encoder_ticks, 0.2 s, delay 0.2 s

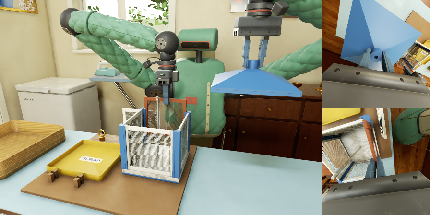R joints -28 136 52 127 -51 76 -13, 540 -175 228, 0 0 -100, -97 25 0, 5. L joints 124 32 -89 94 120 -106 66, 699 72 386, 0 0 -100, 0 -100 0, 31. Torso joints 453. Camera 1340 -159 455, -95 -4 -30, -4 100 -1
1730,3591,2635,3494,1470,2918,1905,5,3455,2411,1030,3117,3417,847,2804,31,453

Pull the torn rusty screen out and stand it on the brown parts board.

1777,3599,2679,3415,1545,3014,1867,0,3454,2410,1030,3117,3416,847,2803,0,454
